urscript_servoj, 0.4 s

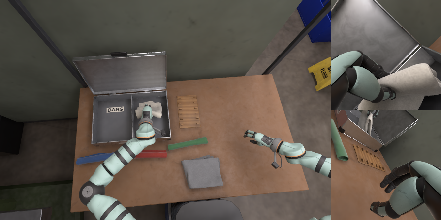R joints 103 96 -119 127 21 -2 70, 456 -240 962, 24 24 -94, 67 66 34, 28, tips 13 19 104, 18 60 105, 3 59 105. L joints 65 66 -58 105 45 -66 89, 631 245 982, 40 0 -92, -92 -1 -40, 4, tips 6 -27 105, 18 -41 105, 3 -45 106. Torso joints 236. Base. Camera 296 191 1891, 34 -3 -94, -8 -100 0
servoj([1.8035, 1.6796, -2.0844, 2.2099, 0.3654, -0.0347, 1.2173]) # right
rq_move(165) # right
set_thumb([0.013, 0.019, 0.104]) # right
set_index([0.018, 0.060, 0.105]) # right
set_middle([0.003, 0.059, 0.105]) # right
servoj([1.1373, 1.1598, -1.0148, 1.8344, 0.7777, -1.1461, 1.5576]) # left
rq_move(243) # left
set_thumb([0.006, -0.027, 0.105]) # left
set_index([0.018, -0.041, 0.105]) # left
set_middle([0.003, -0.045, 0.106]) # left
set_torso([0.236])
set_base([0.000, 0.000, 0.0000])

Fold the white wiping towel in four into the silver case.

rq_move(166) # right
set_thumb([0.012, 0.018, 0.104]) # right
servoj([1.0620, 1.1995, -1.0147, 1.9489, 0.7682, -1.2002, 1.6236]) # left
rq_move(255) # left
set_thumb([0.018, -0.065, 0.086]) # left
set_index([0.015, -0.018, 0.092]) # left
set_middle([0.004, -0.032, 0.099]) # left
